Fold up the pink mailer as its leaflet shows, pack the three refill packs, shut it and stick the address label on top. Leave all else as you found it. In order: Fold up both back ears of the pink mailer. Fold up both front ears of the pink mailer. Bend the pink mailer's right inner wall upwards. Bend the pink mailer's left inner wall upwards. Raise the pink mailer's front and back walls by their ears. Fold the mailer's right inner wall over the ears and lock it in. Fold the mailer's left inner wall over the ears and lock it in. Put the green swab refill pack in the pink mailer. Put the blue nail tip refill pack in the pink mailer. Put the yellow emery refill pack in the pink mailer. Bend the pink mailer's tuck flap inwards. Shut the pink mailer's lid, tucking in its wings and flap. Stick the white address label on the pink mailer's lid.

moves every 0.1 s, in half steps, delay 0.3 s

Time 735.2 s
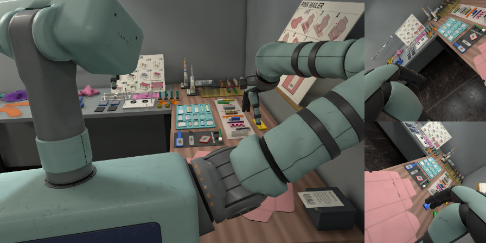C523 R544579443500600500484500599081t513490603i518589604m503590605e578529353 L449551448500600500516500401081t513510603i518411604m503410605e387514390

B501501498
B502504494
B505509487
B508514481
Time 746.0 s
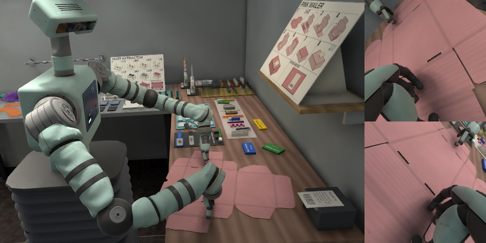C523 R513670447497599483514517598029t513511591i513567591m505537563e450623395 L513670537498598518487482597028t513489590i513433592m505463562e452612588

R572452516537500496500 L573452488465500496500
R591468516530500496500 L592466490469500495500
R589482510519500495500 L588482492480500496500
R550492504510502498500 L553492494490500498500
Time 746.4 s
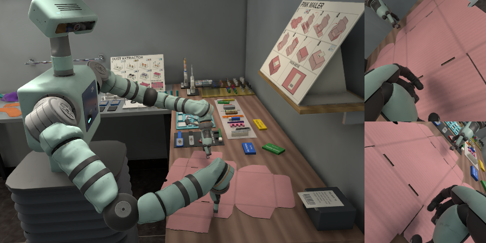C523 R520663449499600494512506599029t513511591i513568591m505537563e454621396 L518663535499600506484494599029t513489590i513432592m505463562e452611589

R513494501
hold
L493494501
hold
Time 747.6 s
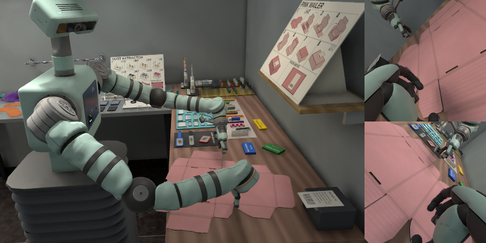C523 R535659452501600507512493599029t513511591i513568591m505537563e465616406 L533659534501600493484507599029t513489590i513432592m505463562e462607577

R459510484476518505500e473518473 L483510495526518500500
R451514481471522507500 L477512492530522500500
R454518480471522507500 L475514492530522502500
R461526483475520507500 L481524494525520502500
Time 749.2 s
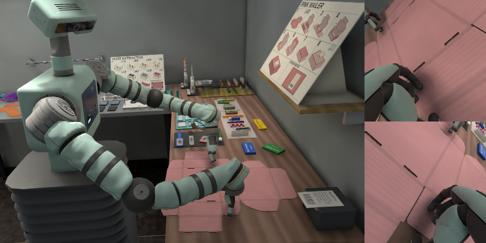C523 R531670449496597477516523596028t513511591i513565590m505537563e464617407 L520670536498597524488476596028t513489590i513433591m505463562e459609580

R500458500514500497500i500501500 L519458497488500497500
R499462502523500497500i500499499 L530462496477500497500i500501500
R500472504528500497500 L541472496471500496500
R502480505532500496500i500499499 L549478497467500495500
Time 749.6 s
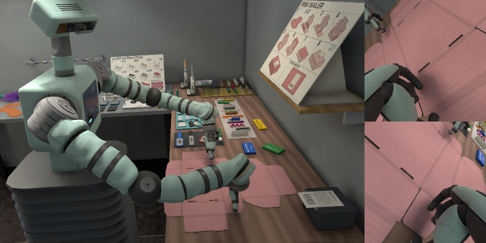C523 R534666450498598479511521597030t513511591i513570593m505537563e467614410 L520666536497598520483479596029t513489590i513432592m505463562e457609584

R505484504532500496500i500499500 L547482496468500493500
R501490503520500498500 L528490497480500496500
R497494501
hold
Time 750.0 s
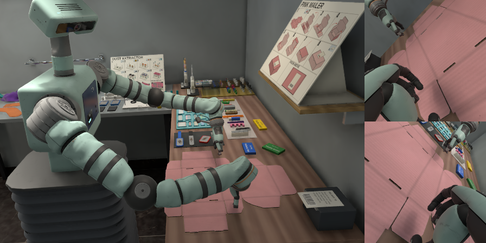C523 R535661452500600501511499599029t513511591i513568591m505537563e465615407 L530661535500600498483502599029t513489590i513432592m505463562e459608581

hold
hold
hold
hold
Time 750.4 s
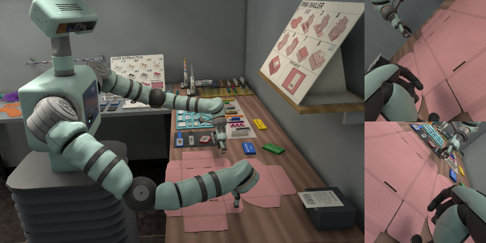C523 R535660452501600507511493599029t513511591i513568592m505537563e465616407 L533660534501600493483507598029t513489590i513432592m505463562e461608578

R496496500 L496494498
hold
L496496500
R497496501
hold
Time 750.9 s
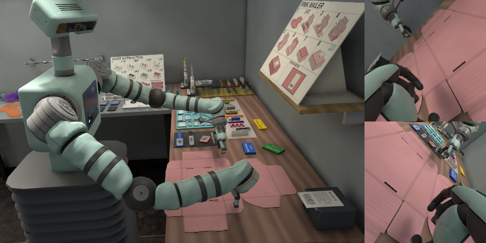C523 R535660452501600507511493599029t513511591i513568592m505537563e465616407 L533660534501600493483507598029t513489590i513432592m505463562e461608578

R498514499 L500514500
R499544497500502500500 L503544497501502498500
R499552497 L503554497
R496540498 L501540498
R497522501 L498522499
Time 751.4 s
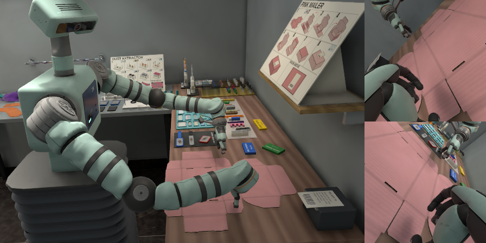C523 R535661452501600507511493599029t513511591i513568592m505537563e465616407 L533661534501600493483507598029t513489590i513432592m505463562e461609577

R497510503 L495512496
R498504506 L496504494
R496502509 L495502491
R497502512 L498502490i500499500
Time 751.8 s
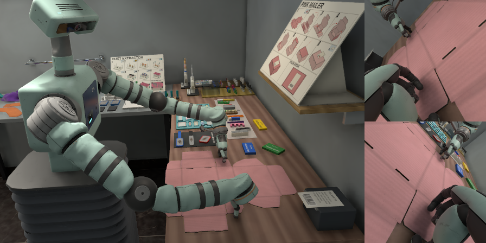C523 R535671452500600507512493599029t513511591i513568592m505537563e464618411 L534671534501600493484507599029t513489590i513432592m505463562e462611571

R500502511 L498502490
R499498508 L499498493
R498492506t500501500 L498492495
R498484504 L498482495
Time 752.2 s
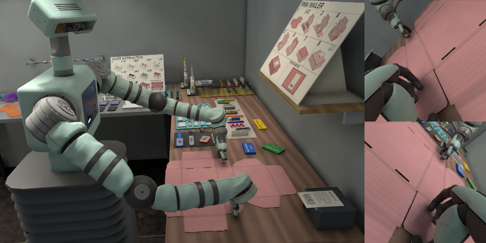C523 R535671454501600507512493599029t513511591i513567591m505537563e465618412 L533671533502600493484507599028t513489590i513433591m505463562e463611570

R498474506 L496474494500500500500
R496468509t500502499 L495468491
R494464513t500503499 L494464489t500498499
R497460518 L497462481t500497499
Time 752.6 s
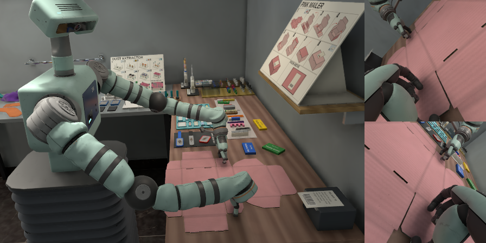C523 R535670454501600506512494599030t513510591i513567592m505537563e465618411 L534670532501600493484507599030t513490591i513432591m505463562e462611571

R498460525 L498460475
R499474513504502500500t501504498 L498476488494500499500t500496499
R499502482513502499500 L498502519487500499500t500496498
R499514493 L498522534484500497500
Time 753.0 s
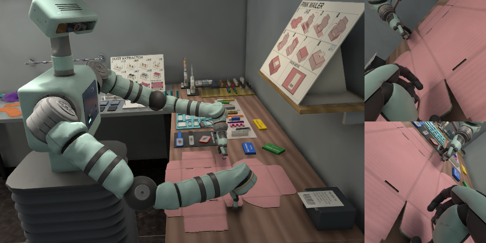C523 R535663456501600506512494599030t513509591i513567592m505537563e465617409 L533663530502600494484506599031t513491591i513432591m505463562e462609573

R498506545496500500500t500499500 L497528532484500497500t500500499
R496506585484500502500 L497526518486500498500t500502501
R495520598482500501500t499498501 L495526507484500497500
R496532581487500501500 L495518491484500497500
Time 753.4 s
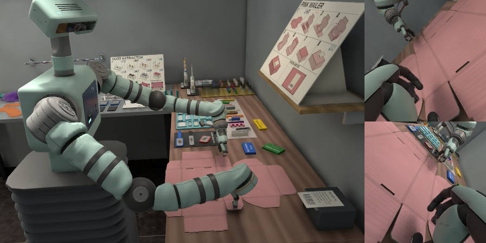C523 R535663456501599512513488598026t514513590i513567592m505537563e464618409 L534663532502599486484514598027t513487590i513432591m505463562e461610574

R497532547 L496504479486500496500
R497524518 L499494473488500497500
R497516503 L497490477490500498500
R496506498 L496480479494500499500
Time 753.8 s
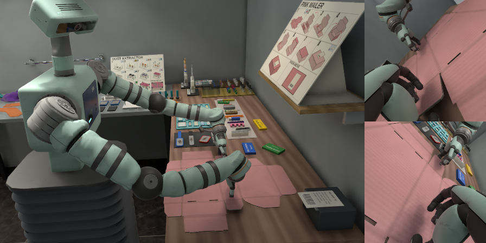C523 R535668474500600501513499599028t513512591i513567592m505537563e468617421 L533669533504596474485526595029t513489591i513432591m505463562e462612570

R496506498 L495470481
Rt500499500 L500464476500498500500
L501462468500494500500e495502517
L504466460498486499500t500500499e490504518
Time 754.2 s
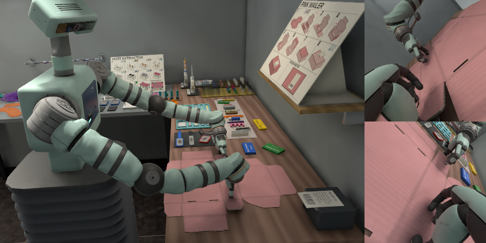C523 R534671477500600500513500599028t512512591i513567591m505537563e468617425 L533667528505594467485534593029t513489591i513432591m505463562e461613568

Rt501499500 L505474454498478499500
Ri500501501 L505484452500474500500t499500499
L505494452500470500500
L505504452500468500500
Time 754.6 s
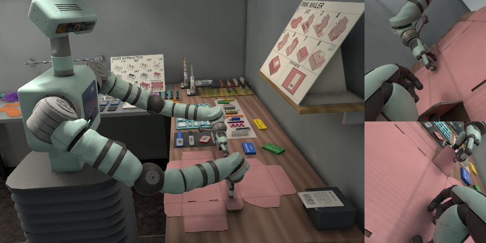C523 R535671477500600500513500599028t512511590i513567591m505537563e468617425 L534660521507594467480534592029t513489591i513432591m505463562e459614572

Ri500502501 L506510457498468499500
L505518463498470499500t501500500
Ri499502501 L504524471501472498500
Rt501499500 L502518479501478498500
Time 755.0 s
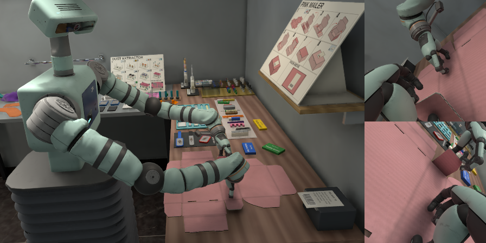C523 R535671477500600500513500599028t513511590i513567591m505537563e468617425 L536659511514594470460533586029t512489590i513432591m505463562e456618573

hold
hold
Ri499503501 L499500502
hold
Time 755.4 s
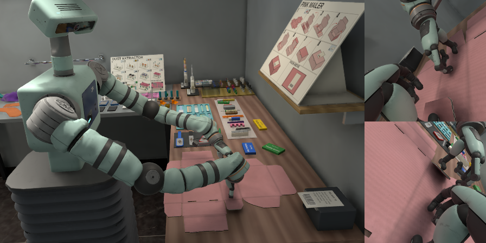C523 R535671477500600500513500599028t512511590i513567591m505537563e468617425 L537664505520594473444534576029t513489590i513432591m505463562e454621571

hold
Rt502499500
R498502495 L498500499
R498486484504500500500 L500508496500496500500
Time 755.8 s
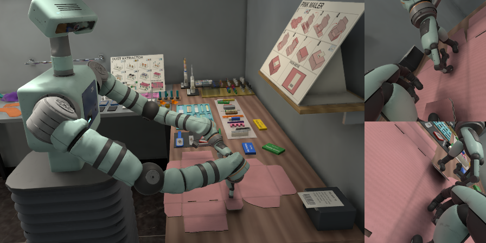C523 R535671477500600500512500599028t512511590i513567591m505537563e468617425 L537664505521594473443534575029t513489590i513432591m505463562e454621571

R497464466507500499500 L500516491500492500500
R497450436512500498500t499500500i500499500 L500512491
R498452410518500499500 L496506494
R497472396519500497500i500498499
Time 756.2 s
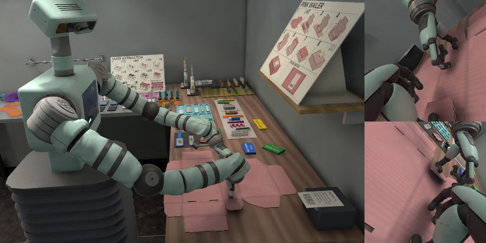C523 R535669475500600502512498599030t514511591i513570592m505537563e468617424 L538666504521594474442534574029t513489590i513432591m505463562e454622570

R498500399519500497500
R500528439520500498500 Lt501501500
R500544489522500499500 L500502500
R498528525520500498500
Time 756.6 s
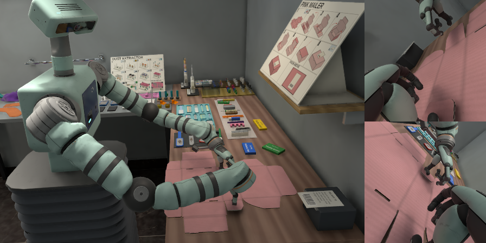C523 R535662456503599514512485598029t513511590i513568591m505537563e464618410 L537667503522594474441534573028t513488590i513432591m505463562e453622569

R497498542519500497500 Lt501502500
R496476540512500498500
R498466530
R498462530501504498500
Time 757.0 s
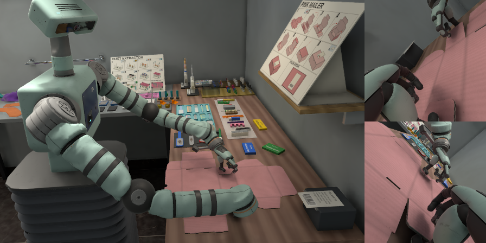C523 R535668455504595530512469594029t513511590i513568591m505537563e463620411 L538667503521594474441534573028t513488590i513432591m505463562e454622569

R499464537500508500500
R501472544500516500500
R503478549500524500500
R505488550502530501500t500501500 Lt500502501
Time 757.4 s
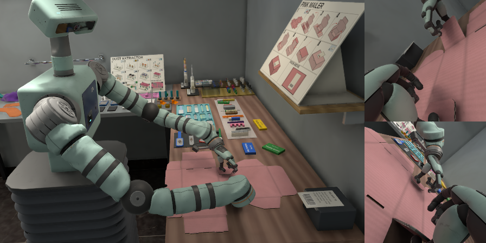C523 R535662462505594534514466593029t513511591i513568591m505537563e462622412 L538667503521594474441533573028t513489590i513432591m505463562e454622569

R505498548502532501500
R504508545501532498500
R504514541501530498500 Lt500503500
R504520532500530500500
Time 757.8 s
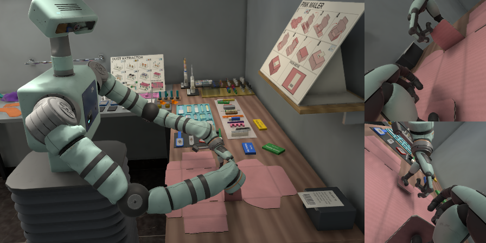C523 R536659472511594532531466589029t513511591i513568591m505537563e459625413 L538667503521594474441533573028t513488591i513432591m505463562e454622569

R502524525500528500500
R500526520501520498500
R500518511 L497498503498502499500
R497486501498494499500 L495474507498512499500
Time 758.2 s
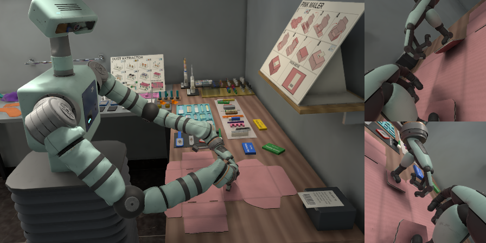C523 R538663480518594529551466579028t513511591i513568591m505537563e454630417 L538667503521594474441533573028t513489591i513432591m505463562e454622569

R496456489498480499500 L494448515500522500500
R492442473500470500500 L492436529500530500500
R492442453500464500500t500499500 L489438545500536500500t500499500
R491452435500462500500 L490450563500538500500t500498500
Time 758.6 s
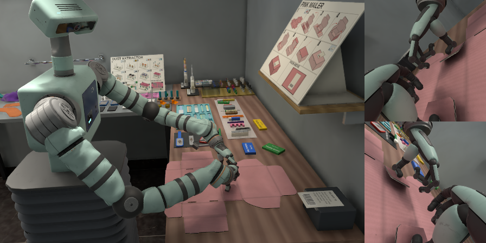C523 R538663482519594528552466578028t513512591i513568591m505537563e453631419 L537664504520594473445534577031t513491591i513432591m505463562e454621570

R487468425499464502500 L485466574500536500500
R461480429492470503500 L457480569507530503500
R431490438485476504500 L428490560515524505500
R414498447482480505500 L413498550517518505500
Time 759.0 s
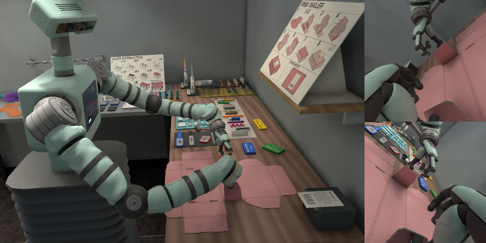C523 R536653471511594532530466589029t513511591i513568591m505537563e458625411 L535653515512594469467533588030t513490591i513432591m505463562e457615576

R407504458482484505500 L406504540517514505500
R404512470485490504500e446514453 L405512529515510505500
R404518480488496503500 L403518517514506504500
R402524484488498503500 L401522512511502505500
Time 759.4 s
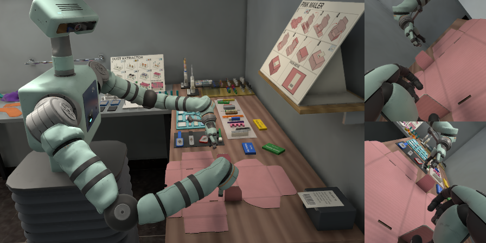C523 R521652458504597523515477596029t513511591i513568591m505537563e454623398 L520652528506597478481523595029t513489591i513432591m505463562e451613589

R399524487488498503500 L400524509511500505500
R398524489489498504500e431512468 L398524508512500503500
R406522490490500502500e434510476 L404522506510502502500
R441512494 L440514502
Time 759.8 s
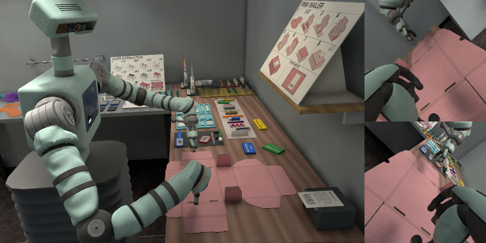C523 R500656453502599513513487598029t513511591i513568591m505537563e440626387 L499656532503599487484513598029t513489591i513432591m505463562e438613600

R478502499 L480504500501500503500
hold
R501500498499498502500
R498498499 L498496499
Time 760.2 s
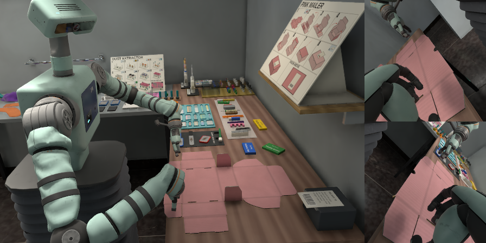C523 R484660451502600507513493599029t513511591i513568591m505537563e427627382 L483660533502600493484507599029t513489591i513432591m505463562e427613607

R496502500 L496500500
R497526497 L495526496
R499552493 L495552491
R499550493 L498548495
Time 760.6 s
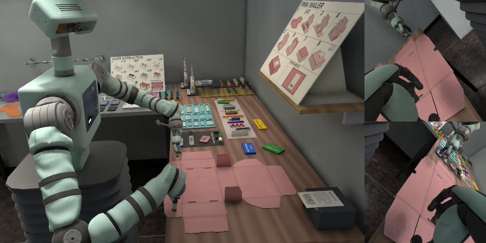C523 R485660451501600507512493599029t513511591i513568591m505537563e427627381 L483660533501600493484507598029t513489591i513432591m505463562e427613607

R499532497 L498532499
R499516502 L498518499
R498508504 L497508497
R497502507 L497502492
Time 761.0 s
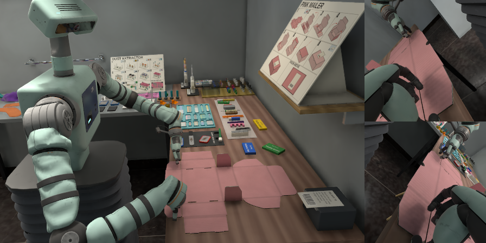C523 R485670450501600507512493599029t513511591i513568591m505537563e424630384 L483670532501600493484507598029t513489591i513432591m505463562e426617604

R498502510 L498502488
R500502511 L500502489
R500500509t501501500 L501500492
R499494506e499506506 L501494494
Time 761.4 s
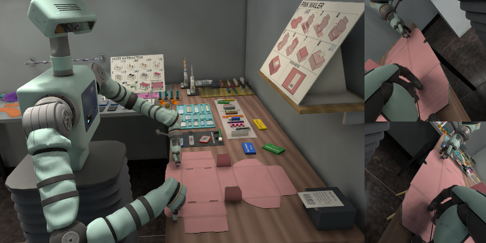C523 R485671451501600507512493599029t512511591i513568591m505537563e424631385 L483671531501600493484507598029t512489591i513432591m505463562e426619603

R498488506 L498488495t500499499
R498480506 L497480497t500498499
R498472506 L496472494
R496466509t500503499 L496466489t500497499
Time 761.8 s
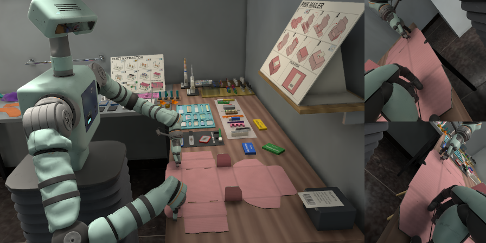C523 R485671452501600507512493599030t513510591i513568591m505537563e424632386 L483671530501600494484506599031t513491591i513432591m505463562e427619602

R496462514 L498462484
R498462521t500503498 L501462478t501496498
R499466523502500501500t500504498 L499466478
R499488497509500500500 L498488504492500499500
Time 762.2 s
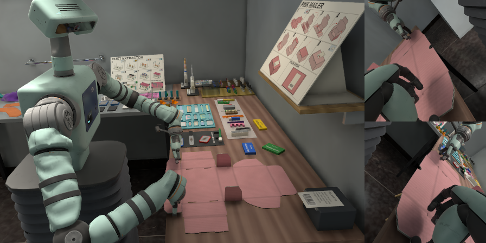C523 R485665453501600507512493599030t513510591i513568591m505537563e426630384 L483665529501600493484507599031t512491591i513432591m505463562e428617604

R501512478513500499500 L498514530484500497500
R497512516503500499500t500501499e497516518 L498526534484498497500
R496504570489500500500t500498500e535520546 L498528525486498498500t500502501
R497512597484500502500t500498501e551522563 L497528512484500497500
